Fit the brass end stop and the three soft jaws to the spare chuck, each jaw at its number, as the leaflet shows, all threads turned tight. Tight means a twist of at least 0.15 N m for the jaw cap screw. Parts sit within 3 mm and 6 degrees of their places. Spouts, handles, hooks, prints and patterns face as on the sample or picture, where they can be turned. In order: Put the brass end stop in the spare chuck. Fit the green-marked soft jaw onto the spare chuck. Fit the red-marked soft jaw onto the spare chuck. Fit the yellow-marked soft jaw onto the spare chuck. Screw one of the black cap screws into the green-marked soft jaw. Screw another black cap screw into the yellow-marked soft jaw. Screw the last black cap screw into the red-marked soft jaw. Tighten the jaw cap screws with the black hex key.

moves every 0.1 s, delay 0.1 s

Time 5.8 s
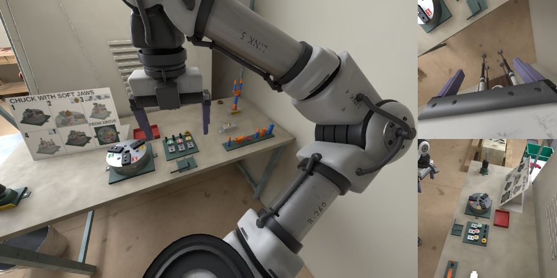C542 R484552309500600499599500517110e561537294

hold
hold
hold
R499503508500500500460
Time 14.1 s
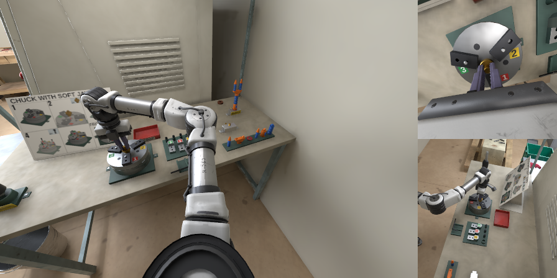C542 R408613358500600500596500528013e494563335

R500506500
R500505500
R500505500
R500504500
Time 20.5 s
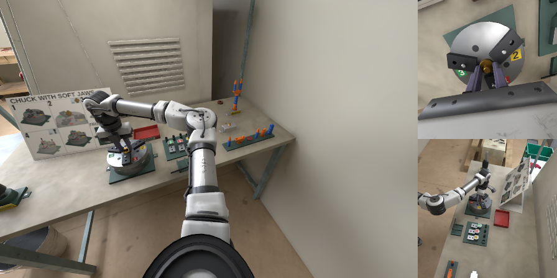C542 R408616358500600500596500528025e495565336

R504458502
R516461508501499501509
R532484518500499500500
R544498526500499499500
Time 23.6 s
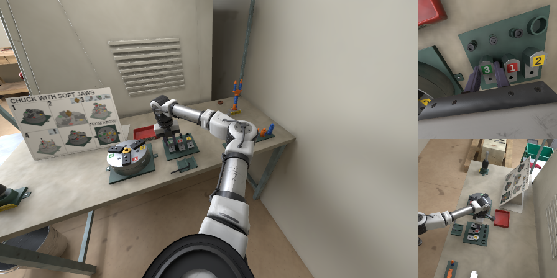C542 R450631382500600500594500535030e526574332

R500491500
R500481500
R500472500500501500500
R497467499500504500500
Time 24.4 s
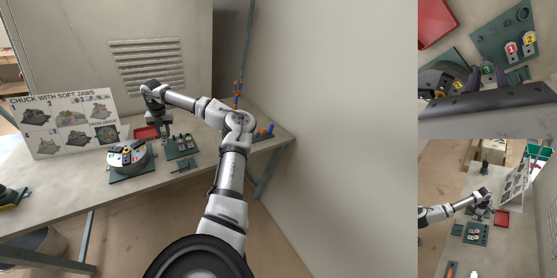C542 R444613379500600500600500507030e522565332

R470475487500540500500
R468480486500540501500
R466486484500540501500
R464491483500540501500
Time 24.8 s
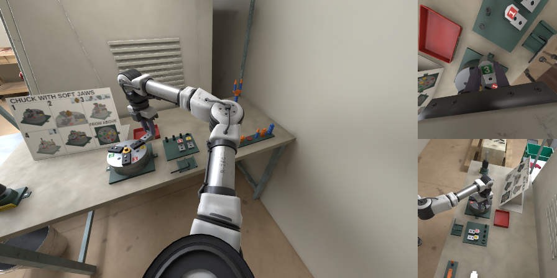C542 R429602372500600500582500443030e509556333

R463496483499541500500
R462498483499541501500
R461499483500540501500
R462499482500539500500
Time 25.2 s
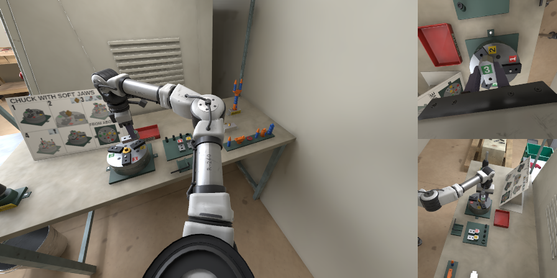C542 R413602365500600500535500406030e496553333

R466500484500536500500
R471503487500531501500
R482509491500520501500
R491513495500510500500
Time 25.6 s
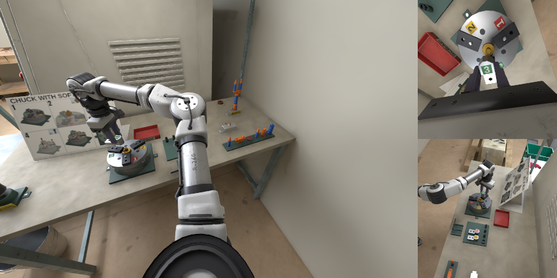C542 R401603359500600500494500400030e487552332

R497509499
R499503500
hold
hold
hold
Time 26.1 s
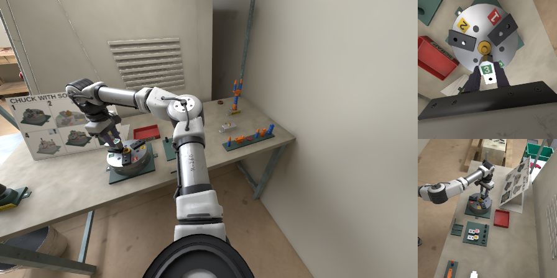C542 R400607359500600500489500401030e485553332

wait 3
R500500500500501500500
R500502500
R500504500
R500504499
R500504500
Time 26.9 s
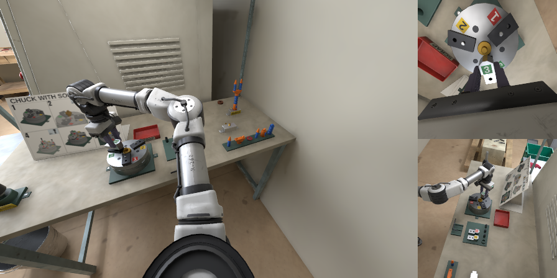C542 R399608359500600500488500401030e485554332

R500504500
R500504500
R500504500
hold
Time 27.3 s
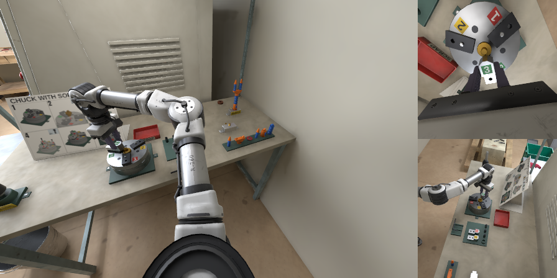C542 R400610359500600500488500401030e486555332

hold
R500501500500500500510
R500501500500500500508
hold
hold
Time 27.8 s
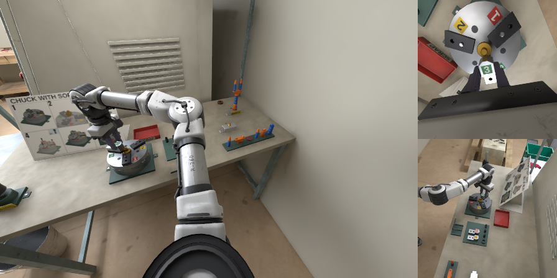C542 R399611359500600500488500401035e486555333

R500499500
R500491500
R503484501500502500500
R514480505500507500500
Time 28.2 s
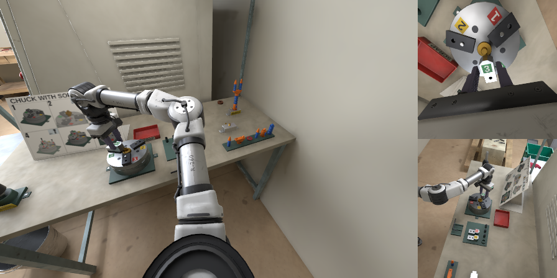C542 R400609359500600500487500401038e486555332

R527482510500512500500
R540489515500518501500
R547497519500522501500
R550501520500523500500
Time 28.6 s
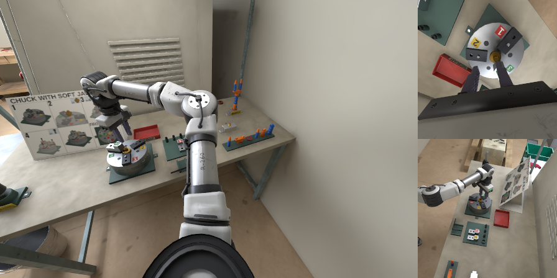C542 R413603364499600500466500406038e495550332

R549503520500523500500
R549507520500524500500
R548511520499524500500
R547515519499524500500
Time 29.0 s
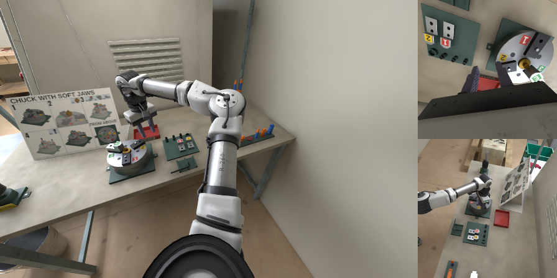C542 R437605374499600500432499427038e516549330

R546519518500524500500
R545521518500523500500
R542523517500521500500
R533525513500517500500
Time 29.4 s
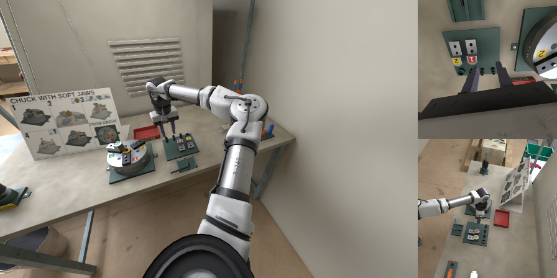C542 R454613381499600500413499451038e526551327

R522525509500512500500
R512523505500506499500
R504519502
R500510500
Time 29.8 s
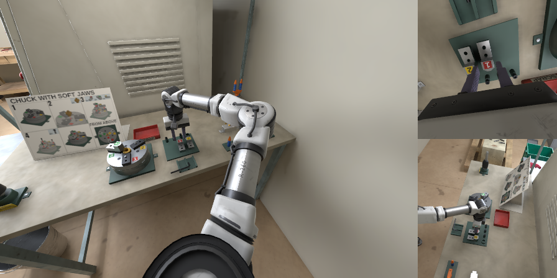C542 R462624384500600500406500465038e532555327

hold
hold
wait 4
R500506500
R499512501
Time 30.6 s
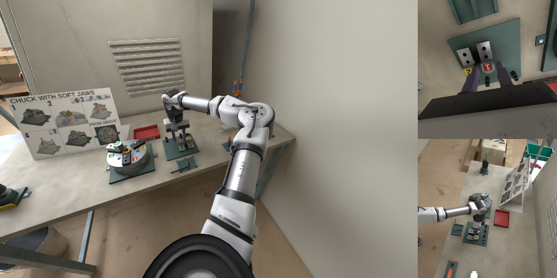C542 R462625384500600500407500465038e532556327

R499514501
R500513500500500500462
R500508500
hold
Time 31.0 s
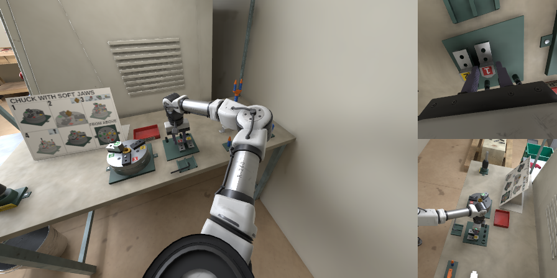C542 R462630384500600500407500464038e532559328

R500500500
hold
hold
R500498500
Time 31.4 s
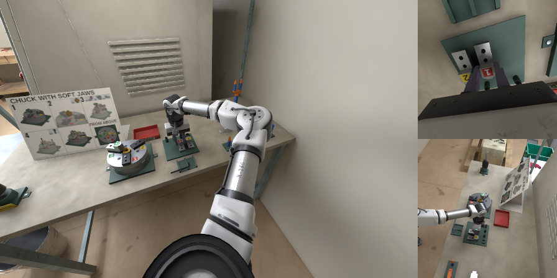C542 R462631384500600500407500464030e532559328

R500490500
R500480500
R499471499
R496466496
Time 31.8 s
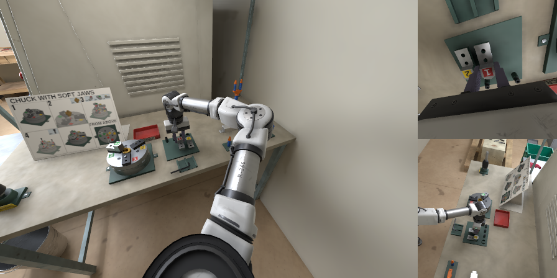C542 R462626384500600500407500465030e532557327

R485467490
R472468482
R463468476500499500500e485495504
R460468474e482497505
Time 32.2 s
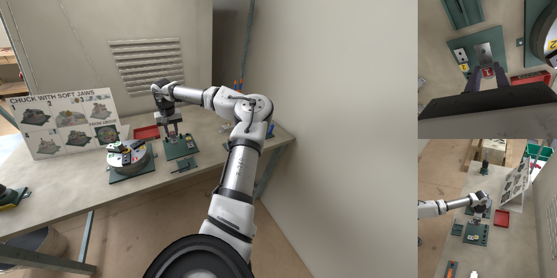C542 R454612379500600500407500464030e528550326

R458472472e477492504
R455475470500499500500e474499507
R453481469e471502508
R453488470499499501500
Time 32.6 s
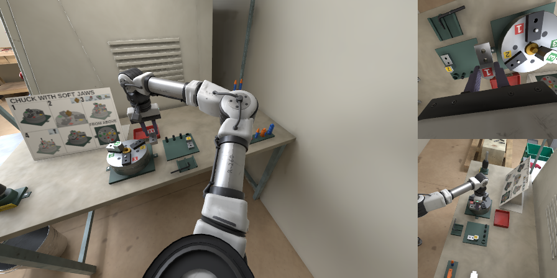C542 R435600366500600501407500463030e519549329

R453493470
R455498471500499500500
R464506477
R476513484
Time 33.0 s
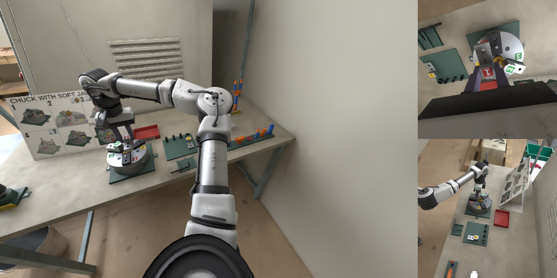C542 R414599353500600501408500462030e501548331

R488517492
R496517497
R500511500
hold
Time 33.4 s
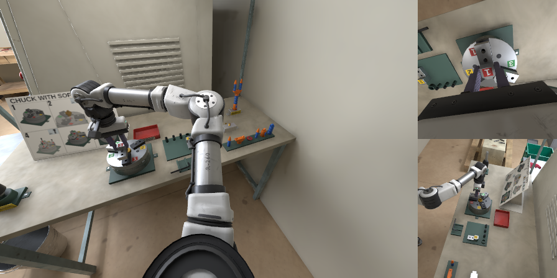C542 R411606350500600500408500462030e499550332

hold
R500498499
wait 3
R500499500
R500500500
R500502500
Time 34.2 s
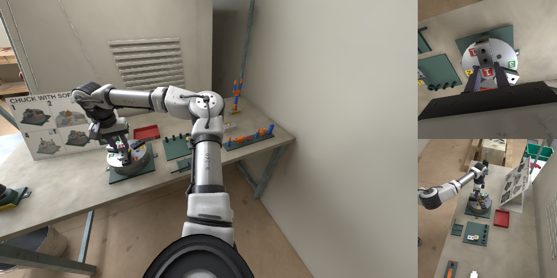C542 R411606351500600500408500462030e499551332

R500504499
R501504499
R501504500
R500505500
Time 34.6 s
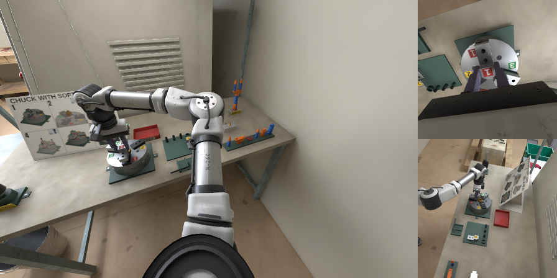C542 R411608350500600500408500462030e500552332

R500505500
R500505499
R500503500
hold
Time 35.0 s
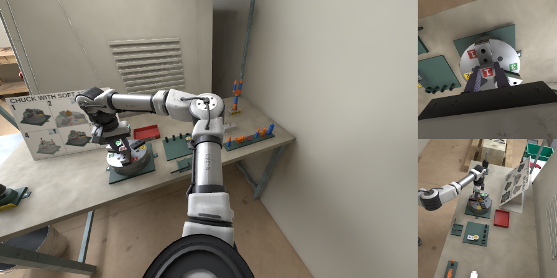C542 R411611350500600501408500462030e500553333

hold
R500502500500500500510
R500502499500500500508
hold
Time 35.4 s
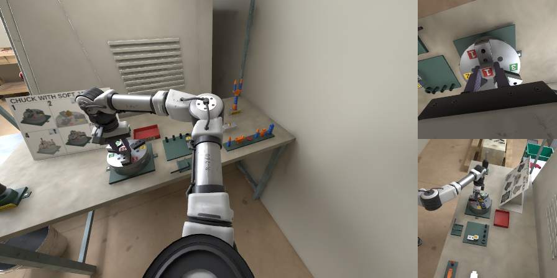C542 R411611351500600501408500462031e499553333

R500501500
R500497501
R500490500
R503483502
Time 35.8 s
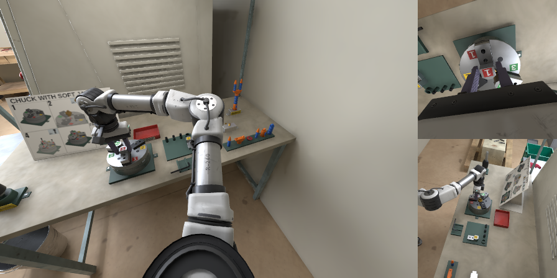C542 R411610351500600500408500462038e499553333

R515480509
R529482517500500500504
R540490525
R545499529
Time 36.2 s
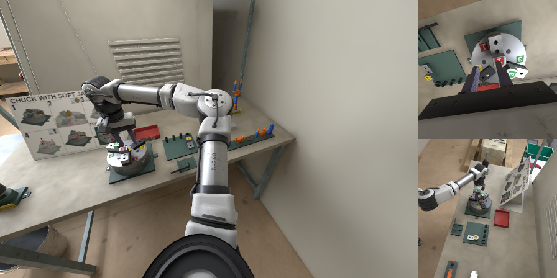C542 R419603356500600501408500462038e504550331

R547504529
R547507529
R547510529500501500500
R546513529
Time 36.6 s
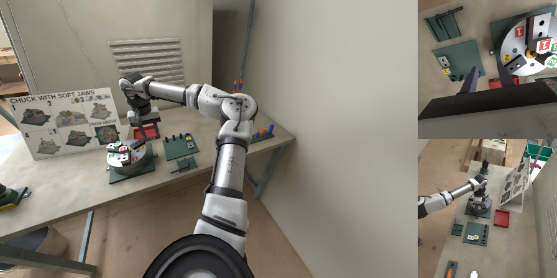C542 R439605369499600500408499462042e519551330

R545516528
R545517528
R545518528
R542519527
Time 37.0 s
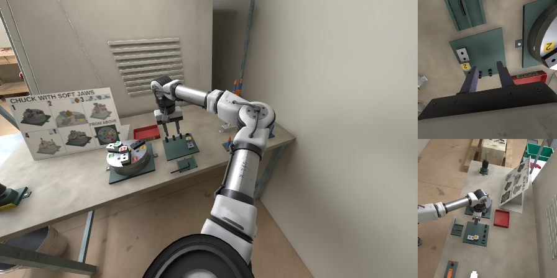C542 R461613382499600500407499462042e533557327

R535521522500501499500
R525523515
R513522509
R505519503
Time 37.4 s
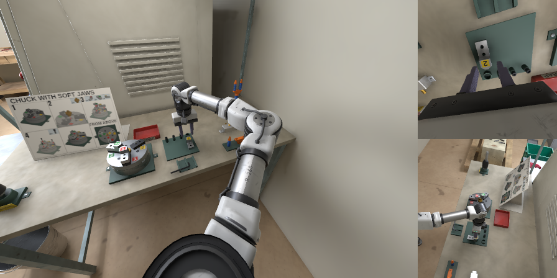C542 R473621389500600500407500463042e537561326

R501511501
R500503500
hold
hold
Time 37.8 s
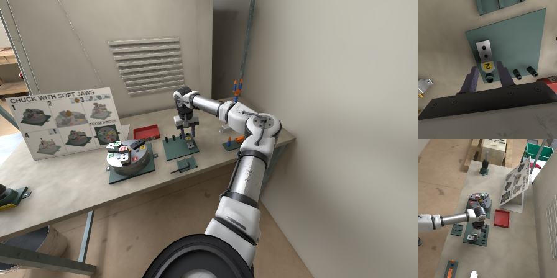C542 R473625390500600500407500463042e537564326

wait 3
R500506500
R500512499
R500514499
R500513500500499500460
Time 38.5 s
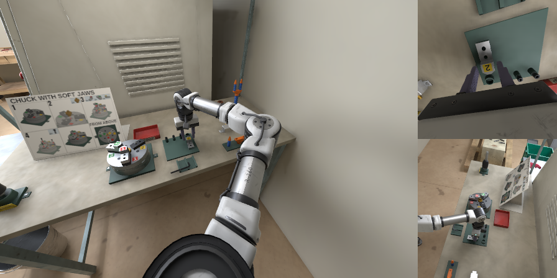C542 R473627390500600500407500463042e538565326

R500508500501499500460
R500502500501500500460
hold
R500500500500500500469
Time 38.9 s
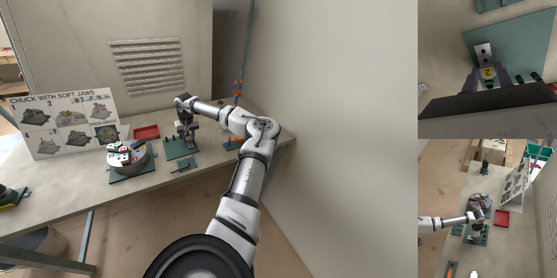C542 R473631389500600501407500463030e538567326

hold
R499498500
R500491500
R500482500
R499473500
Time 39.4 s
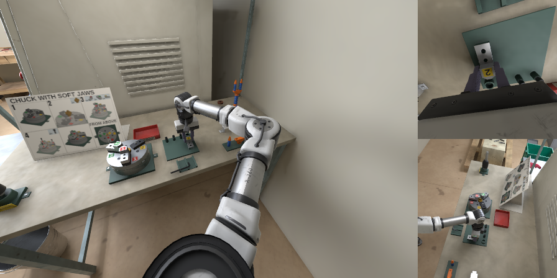C542 R473629389500600501407500463030e538565326

R497467498500497500500
R487470494499486500500
R476476490500475500500
R467480487500467500500
